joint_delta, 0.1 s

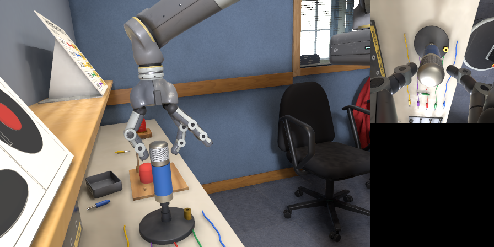R joints -48 85 -76 95 60 90 95, 641 22 221, 0 0 -100, -97 -23 0, 56, tips 0 -41 176, 30 119 162, 0 38 178, -30 119 162. Torso joints 946. Base. Camera 587 651 430, -2 -97 -23, -100 4 -8

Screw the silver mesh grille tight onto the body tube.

R510445537504465449267499t500500500i500505495m500499500r500505495 T489 B500500500
